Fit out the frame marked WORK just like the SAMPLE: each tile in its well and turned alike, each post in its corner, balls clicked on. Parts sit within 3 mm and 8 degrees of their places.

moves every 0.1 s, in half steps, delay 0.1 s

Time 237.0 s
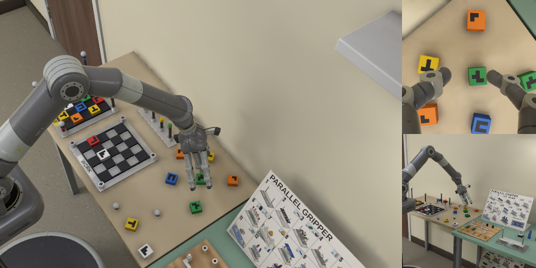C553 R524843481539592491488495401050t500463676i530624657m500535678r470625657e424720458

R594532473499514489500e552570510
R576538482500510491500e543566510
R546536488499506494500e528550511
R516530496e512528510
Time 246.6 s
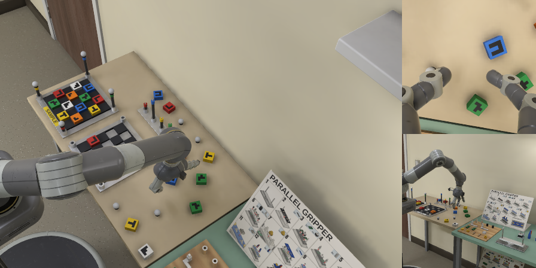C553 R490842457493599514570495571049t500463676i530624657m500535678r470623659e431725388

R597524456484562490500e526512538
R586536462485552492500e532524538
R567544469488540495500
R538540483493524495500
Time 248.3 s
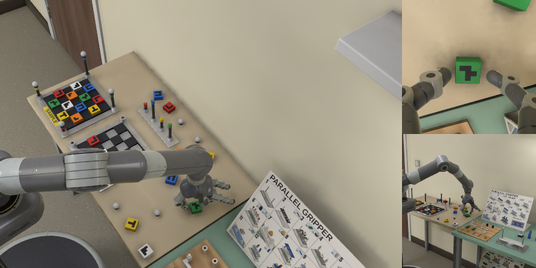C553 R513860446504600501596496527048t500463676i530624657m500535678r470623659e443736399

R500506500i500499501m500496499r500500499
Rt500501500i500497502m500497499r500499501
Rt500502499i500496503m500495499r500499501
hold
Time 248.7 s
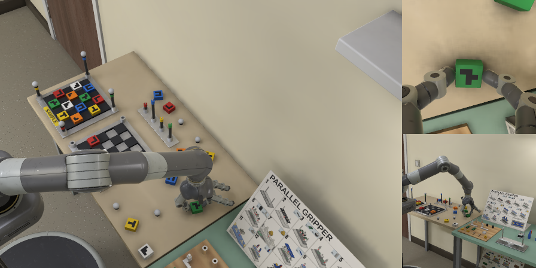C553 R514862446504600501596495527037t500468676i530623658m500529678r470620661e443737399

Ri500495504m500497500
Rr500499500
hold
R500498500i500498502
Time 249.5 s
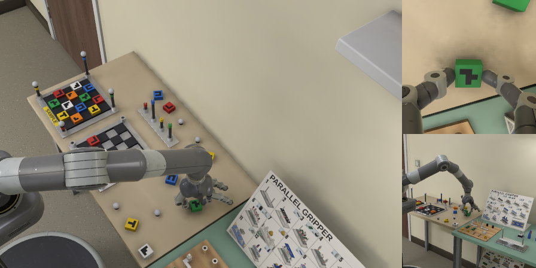C553 R513858447504600501597495525036t500469676i530616664m500528678r470616663e442735399

R436452559498528501500e469446527
R421462571498534501500e468446538
R414472579500540500500i500499500e467448546
R411480578500542500500e469454549
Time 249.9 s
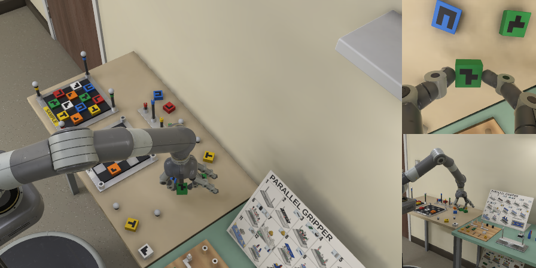C553 R498848460505600500600495502036t500469676i530617663m500528678r470616664e435723405

R410486579501544502500e471462555
R410490579501546502500e472468556
R411492578501548502500e473472558
R411494578500546500500e475476557
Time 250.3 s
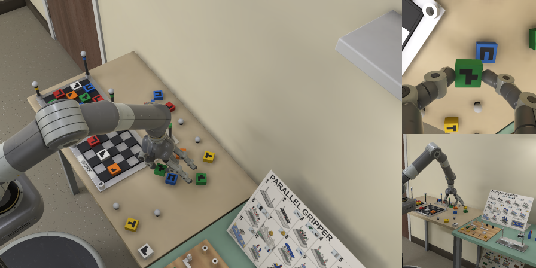C553 R478845477505600498594495468036t500469676i530615664m500528678r470616664e428714417

R411498578500546500500
R410502579501544502500
R411506580501542502500
R413510577500538500500e483498560
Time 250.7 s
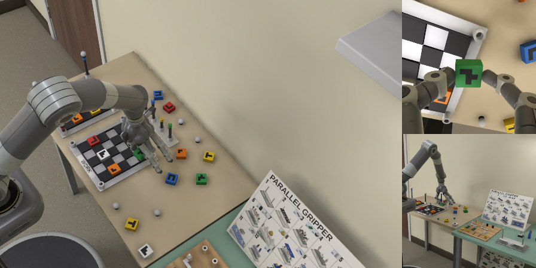C553 R458845494504600497578495437036t500469676i530615664m500528678r470616664e422709430

R419514572500532500500e489504555
R429520560501526502500
R454524538501516502500
R478526518501508502500
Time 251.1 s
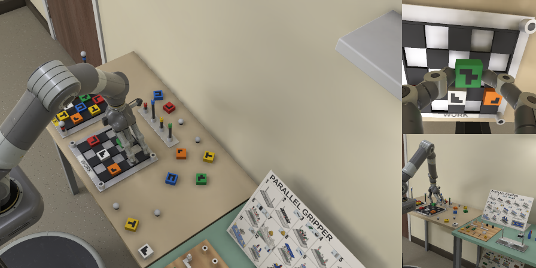C553 R442849508503600496561495421036t500469676i530615664m500528678r470616664e419710443

R494522505
R500518500
R500510500
hold
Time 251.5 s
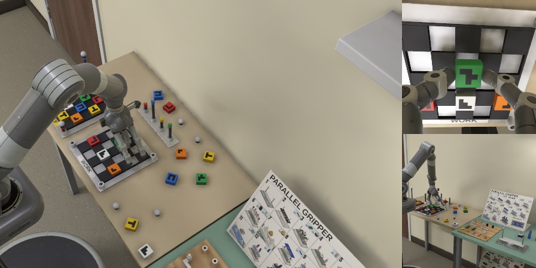C553 R440853510502600496560495420036t500469676i530615664m500528678r470616664e421712447

hold
R499502503497500495500
R499506503495500489500
R496512504496500484500
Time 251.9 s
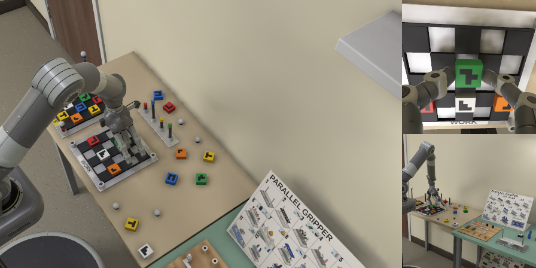C553 R440854510505600495560493420036t500469676i530615664m500528678r470616664e420712448

R496516502499500480500
R499514498500500487500
R502512499
hold
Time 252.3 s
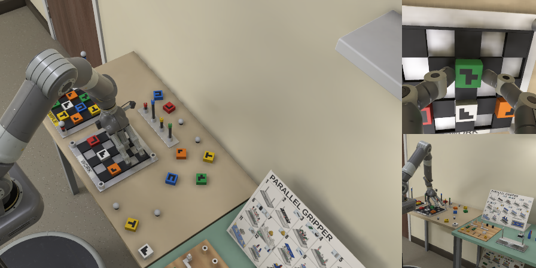C553 R440857510515599494559486420036t500469676i530615664m500528678r470616664e415711455

R500502500
R494500501501500502500
R491502500501500506500m500498500
R497504499500500513500t500501500m500499500
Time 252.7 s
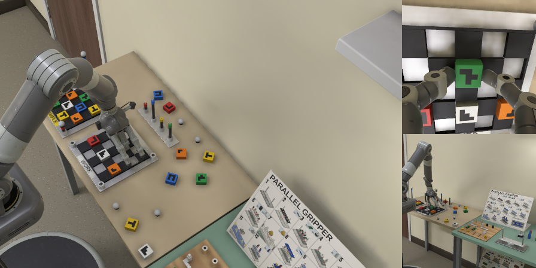C553 R439858510514599494559487420036t500469676i530615664m500528678r470616664e416712455

R504504500500500518500t500499500m500501500
R504502500502500513500t500497500m500502500
Rt500496500m500503500
R500498500t500495500m500504500
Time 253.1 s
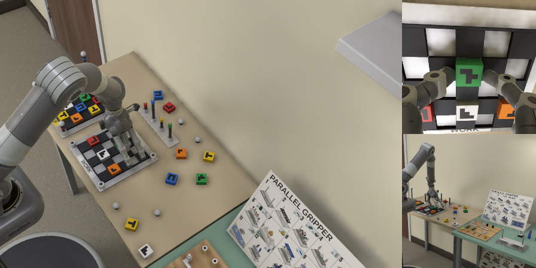C553 R440858510505600494559493420039t500468676i530615664m500530679r470616664e421714452

Rt500495500i500504497m500506499r500504497
Ri500507495m500504499r500506495
Ri500507495r500507495
R498498501i500505496m500501500r500505496
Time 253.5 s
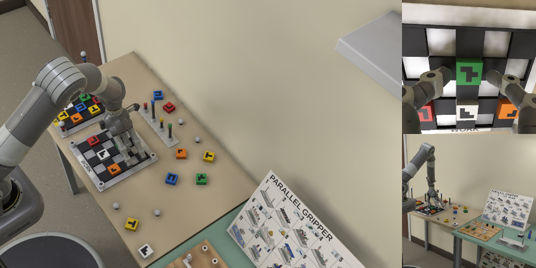C553 R440858510505600494559493420049t500463676i530620660m500535678r470620661e421714452

R500488500i500503498r500503498
R502474499498498501500e496490484
R513458494498494501500r500503497e495484471
R527448487500490500500r500502498
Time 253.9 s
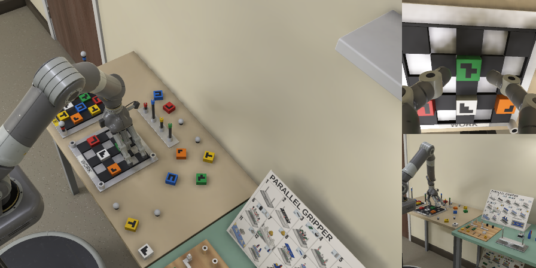C553 R440854510504600494560492421050t500462676i530624657m500535678r470623659e420713450

R556448474501482502500
R582456463501474502500r500503497
R600468459501468502500r500503497
R605478454500466500500e531514451
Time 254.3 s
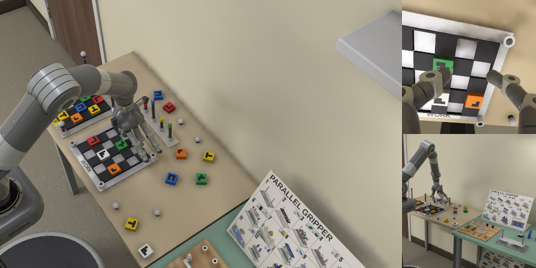C553 R454844504505600495573493431050t500462676i530625657m500535678r470622659e420709441

R605486454500464500500e537522453
R606490454500462500500e537526457
R606496452500462500500e538532461
R606500454500460500500
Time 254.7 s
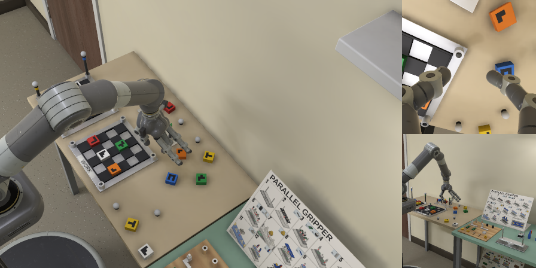C553 R477841494505600497589494455050t500462676i530625657m500535678r470622659e427714430

R606504454500460500500
R606510454500462500500
R605516454500466500500
R601524456500468500500e546560479
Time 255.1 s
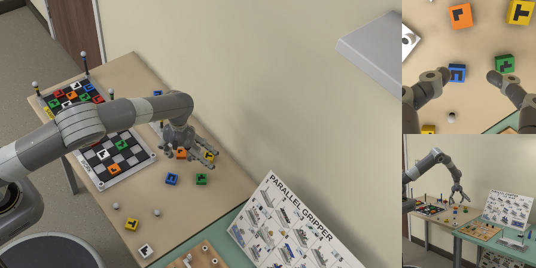C553 R501842484505600499598495483050t500462676i530625657m500535678r470622659e436723423

R588536461499474498500e543562483
R568544471499480498500
R537540484501488497500
R512530496
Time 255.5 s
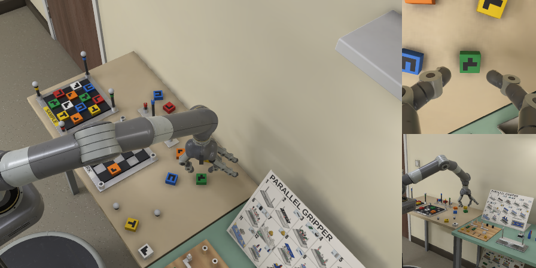C553 R518850476504600500600496501050t500462676i530625657m500536678r470622659e446737420

R500516500499498498500
hold
hold
hold
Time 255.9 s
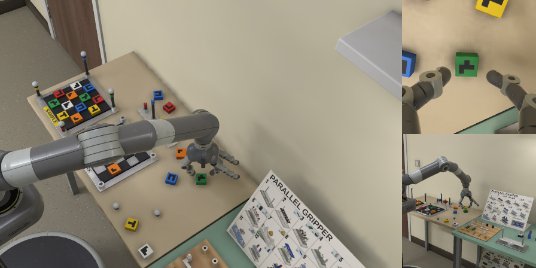C553 R519853476505600500600495502050t500462676i530625657m500536678r470622659e447739421

hold
hold
R500512500
R499526498500502500500
R499534498
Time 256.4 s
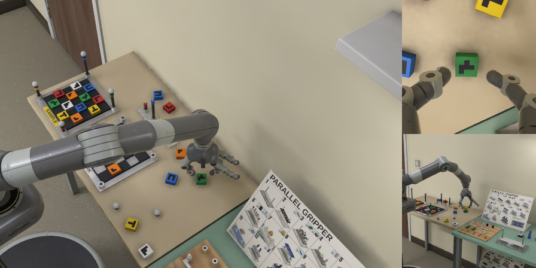C553 R519854476505600500600495502050t500462676i530625657m500536678r470622659e447740421

R500530500t500504500m500496500r500503497
R500522500t500512500m500488500
R500514500t500512500
R500506500502500499500t500503499i500498502m500497499r500502498
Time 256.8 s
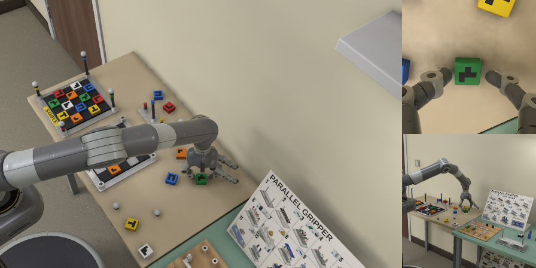C553 R519860476505600500600495501047t500464676i530625657m500534678r470622660e449743421

Rt500501499i500496503m500499499r500500499
Rt500500499m500498499r500499500
Rt500502500i500497503m500496500
Ri500496504r500502498
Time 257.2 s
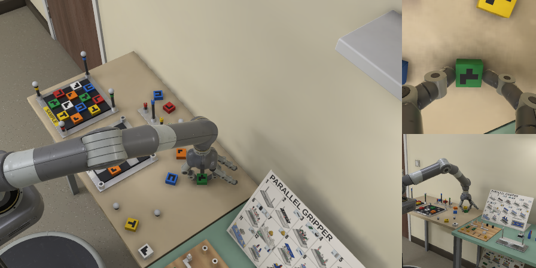C553 R519861476505600500600495501036t500469676i530621660m500529678r470618663e449743421

Ri500495504m500496499
Ri500498501
R500498500i500501499
R498486501
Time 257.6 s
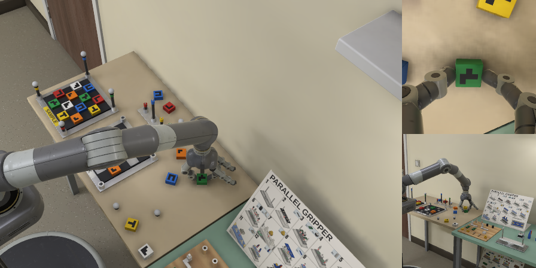C553 R519861476505600500600495501035t500469676i530614666m500528678r470615665e449743421

R494472501500502500500
R471458505500508500500
R445450514500514500500e470446493
R416454520500518500500e462436495
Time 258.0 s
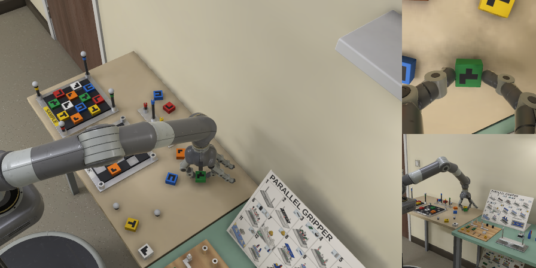C553 R516856476505600500600495498036t500469676i530615665m500528678r470615665e447738421

R397464522498522501500e455432500
R387474525499526503500e453434508
R384482527501528502500e451438513
R384486527501530502500e451444518
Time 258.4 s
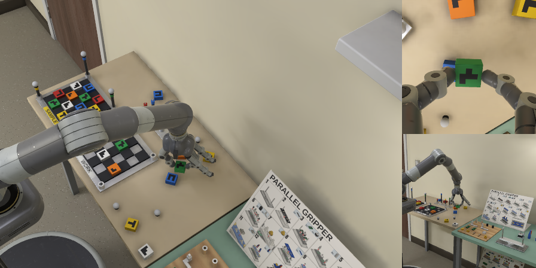C553 R495848481506600499598494482036t500469676i530616665m500528678r470615665e437723420

R384488527501532502500e451450522
R385490529499534503500e451454527
R385494529499532503500e452460529
R384496527501532502500e452464529
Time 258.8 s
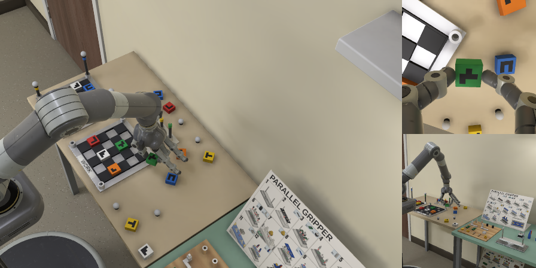C553 R469845487505600498591494458036t500469676i530616665m500528678r470615665e425711425

R384498527501532502500e453466530
R384500527501532502500e456472533
R384504527499530503500e456476533
R384506527499528503500e458482537
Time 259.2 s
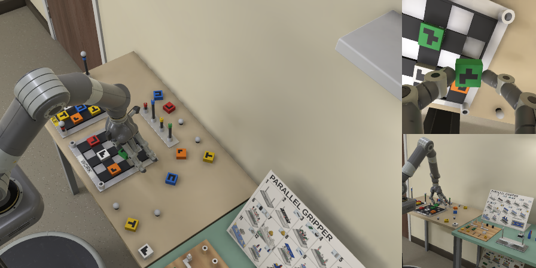C553 R443845493505600497578495437036t500469676i530616665m500528678r470615665e414703432

R386508526500526500500e462484537
R395514523500522500500
R410520521501518502500
R440526514501512502500
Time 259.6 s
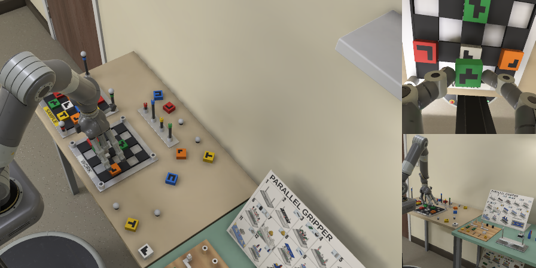C553 R419847498504600496564494423036t500469676i530616665m500528678r470615665e406700441

R472526507
R492524502
R498518501501500502500
hold
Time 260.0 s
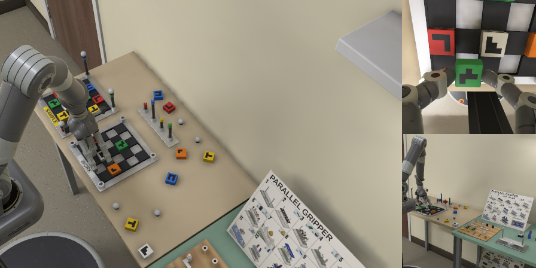C553 R410852500503600496560495420036t500469676i530616665m500528678r470615665e405702447

R500502500
hold
hold
R498500501501500497500
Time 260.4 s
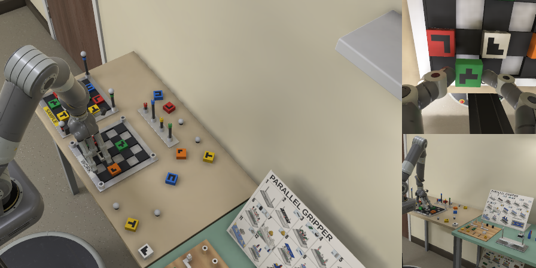C553 R410854500503600496560495420036t500469676i530616665m500528678r470615665e406702448

R497502499502500495500
R495508498501500488500
R496514500500500482500
R498516501500500487500
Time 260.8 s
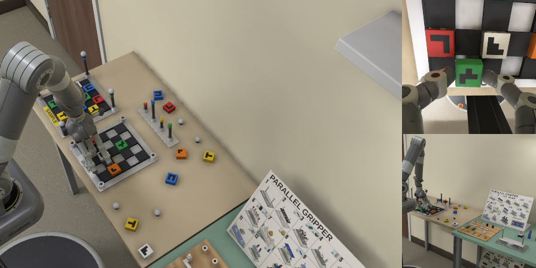C553 R410855500507600497559493420036t500469676i530616665m500528678r470615665e403702450

R502512499
R504506498
R500502500
R495502503501500502500
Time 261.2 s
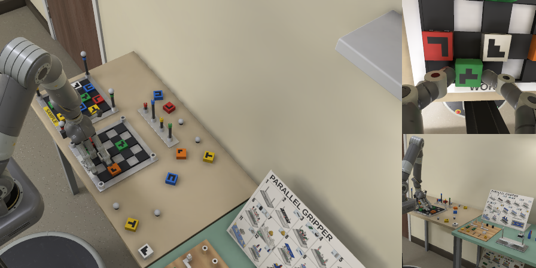C553 R410857500513599497559490420036t500469676i530616665m500528678r470615665e400702455

R494502501501500506500i500503498m500498500r500504497
R499502498500500513500t500501500i500501499m500499500r500501499
R504504500500500518500t500499500i500499500m500501500r500501500
R504502500500500513500t500497500i500499501m500502500r500499501
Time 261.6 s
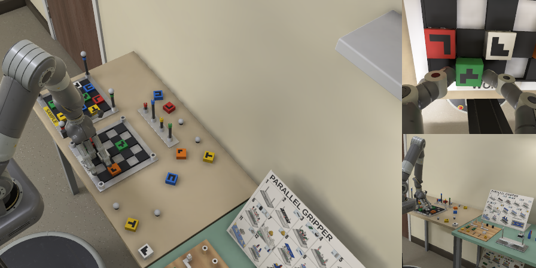C553 R409858500506600497559494420036t500469676i530616664m500529678r470616664e403703453

Rt500496500m500503500r500499501
Rt500495500m500504500
Rt500495500i500504497m500505500r500504497
Ri500506495r500507494
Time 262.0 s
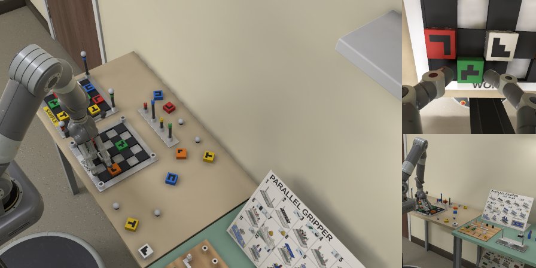C553 R409858500502600497560496420044t500465676i530616664m500532678r470615665e408704451

Ri500506495
R500498500i500505495
R500486500i500504497r500505496
R502472499i500503497
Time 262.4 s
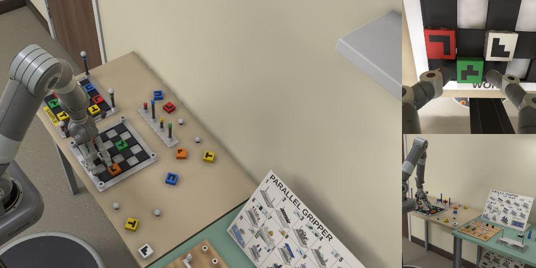C553 R409857500502600497560496420049t500462676i530621660m500535678r470619662e408704451

R507458487501504502500i500504496r500505496e487480457
R518448473499510503500i500502498e480474443
R536448446497518504500e473470433
R551456423497526504500e470472430
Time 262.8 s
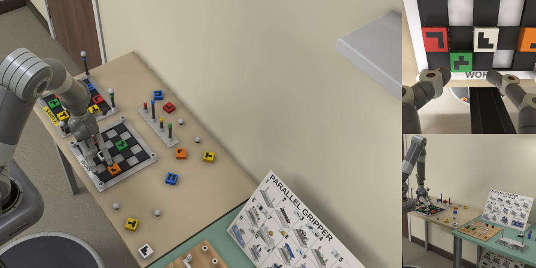C553 R412848496501600497555497417050t500462676i530624657m500535678r470623658e404700442

R561468407497530504500r500502498e471476434
R563478402496532506500
R564486403496536506500
R565492403496538506500r500503497
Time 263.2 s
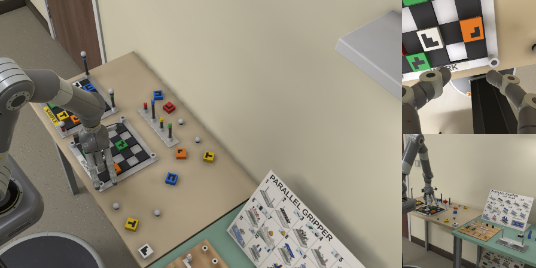C553 R425841476497600496534497406050t500462676i530625657m500535678r470623659e397694428

R566496400496538506500
R564500401496536506500e513506460
R564506401497536504500e521510458
R564510401497536504500e527514460
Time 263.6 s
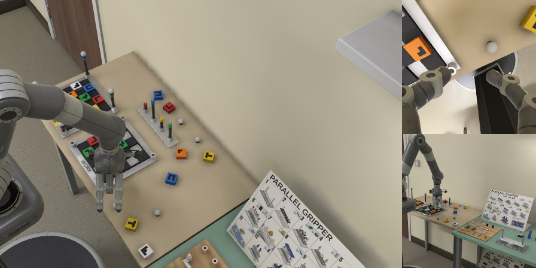C553 R440841454491600496507497400050t500462676i530625657m500535678r470622659e398694419

R564516403498534505500e537518462
R561526407497530504500e543526461
R553538418499524503500
R542546437499520503500
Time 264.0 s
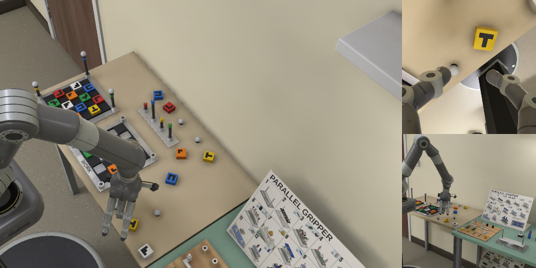C553 R453845434486599498482496402050t500462676i530625657m500535678r470622659e406698409

R524542463498512501500
R508532489
R500516500
R499504503499500498500
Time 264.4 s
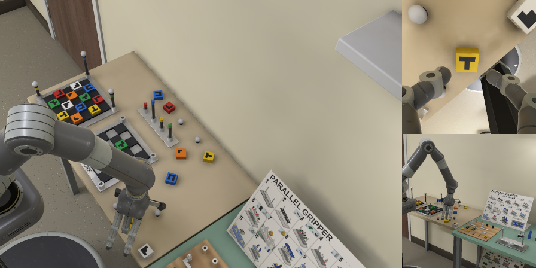C553 R458853427485599500475496403050t500462676i530625657m500535678r470622659e415704405

hold
hold
R500514500
R500526500
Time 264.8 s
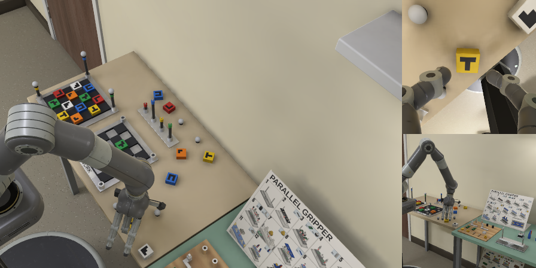C553 R458854427486599499475496403050t500462676i530625657m500535678r470622659e415705405

R503532501
R500530500t500505500m500495500r500502498
R500522500499502498500t500513500m500488500
R500514500t500503499i500498502m500496499r500501499
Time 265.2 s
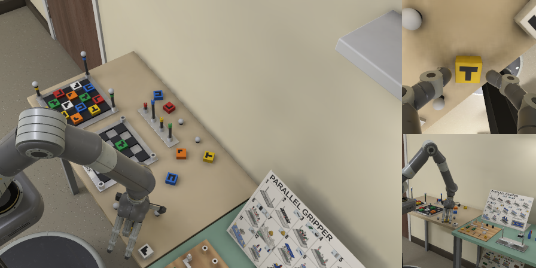C553 R458860427485599499475495403046t500464676i530625657m500533678r470622659e420708405

Rt500503500i500501500m500498500r500503497
Rt500502499i500499500m500497499r500503497
Rt500504499i500497502m500495499r500501499
hold
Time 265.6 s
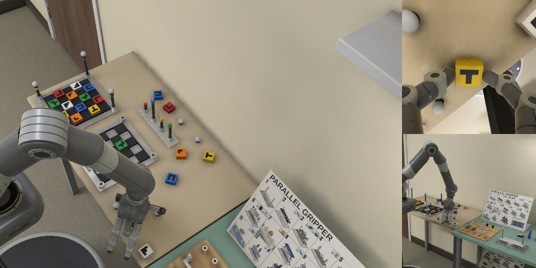C553 R458862427486599499474495404037t500469676i530625657m500529678r470621660e421709406

Ri500499500r500499500
hold
hold
R500498500i500504496
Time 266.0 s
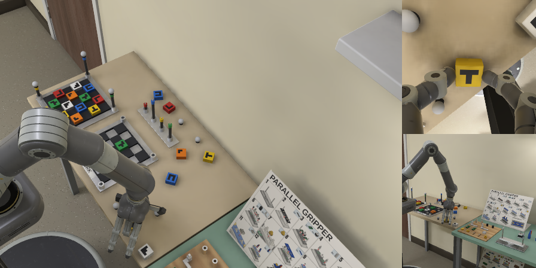C553 R458862427486599499474495404036t500469676i530615665m500528678r470615665e421709406

R498486501500498500500
R496474504500496500500e482486496
R485460523500490500500
R471454546500480500500
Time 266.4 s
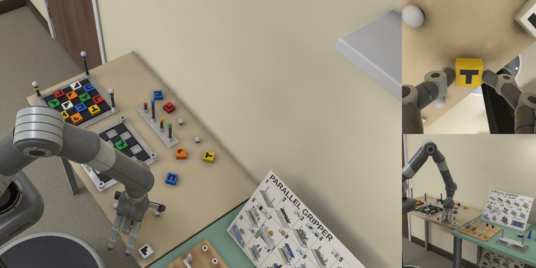C553 R458859427486599499475495403036t500469676i530614666m500528678r470614666e419707405

R456460573500468500500
R445470592499460503500
R441478597499454503500e482486540
R440484599501450502500e487490538
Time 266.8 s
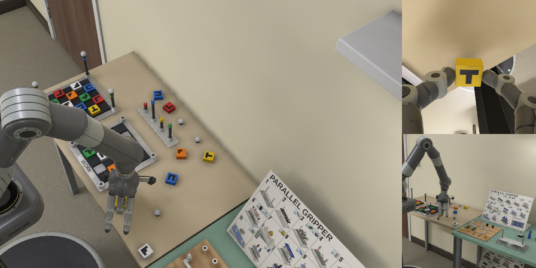C553 R447849445487599495502495400036t500469676i530614666m500528678r470614666e411701413

R440490599501450502500e495496543
R438496600500452500500e498500546
R438500600500454500500e506506548
R441502597501458502500
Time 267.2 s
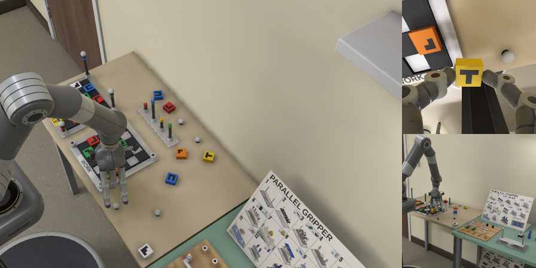C553 R433848466490599489539494408036t500469676i530614666m500528678r470614666e409700423

R448508584501466502500
R458512568503476501500
R474516542503486501500
R488518517
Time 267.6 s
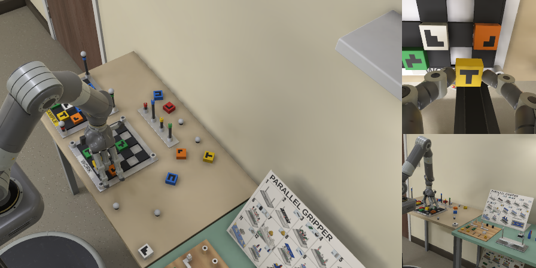C553 R423850483492599488559495419036t500469676i530614666m500528678r470614666e411702434

R498518505
R500516500500500500500
R500510500
R502502499502500499500
